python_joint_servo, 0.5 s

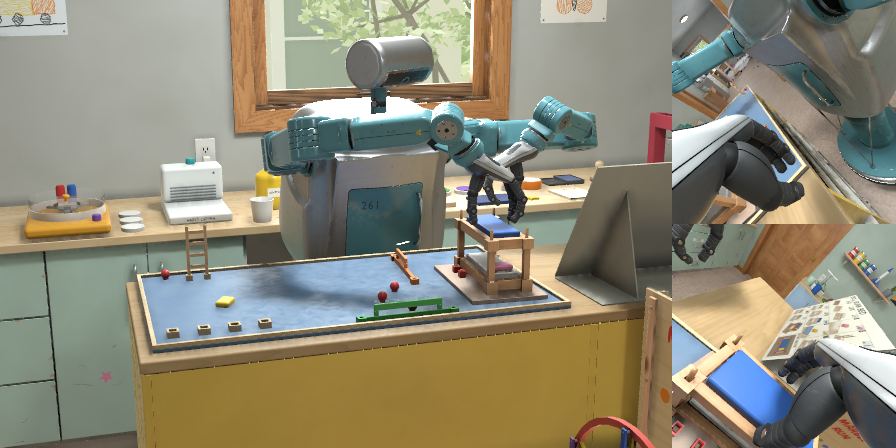R joints 119 14 -91 70 116 -62 -24, 582 38 149, 1 0 -100, 20 98 0, 67, tips 15 6 124, 24 87 125, 7 88 125. L joints 103 77 -69 132 130 -79 -47, 338 224 121, 0 0 -100, 23 97 0, 22, tips 15 -28 124, 23 -65 125, 6 -65 125. Torso joints 176. Base. Camera 2159 -974 591, -89 38 -24, 39 92 -1
right.servo_j([2.079, 0.238, -1.595, 1.226, 2.032, -1.082, -0.425])
right.gripper.move(0.067)
right.move_thumb(0.015, 0.006, 0.124)
right.move_index(0.024, 0.087, 0.125)
right.move_middle(0.007, 0.088, 0.125)
left.servo_j([1.791, 1.347, -1.199, 2.298, 2.264, -1.374, -0.814])
left.gripper.move(0.022)
left.move_thumb(0.015, -0.028, 0.124)
left.move_index(0.023, -0.065, 0.125)
left.move_middle(0.006, -0.065, 0.125)
torso.move(0.176)
base.move(0.000, 0.000, 0.000)

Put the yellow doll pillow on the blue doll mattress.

right.servo_j([2.125, 0.514, -1.600, 1.480, 2.026, -1.094, -0.364])
right.gripper.move(0.043)
right.move_thumb(0.015, 0.018, 0.124)
right.move_index(0.024, 0.075, 0.125)
right.move_middle(0.007, 0.075, 0.125)
left.servo_j([1.788, 1.347, -1.201, 2.297, 2.262, -1.373, -0.816])
left.move_index(0.023, -0.065, 0.126)
left.move_middle(0.006, -0.066, 0.125)
torso.move(0.177)
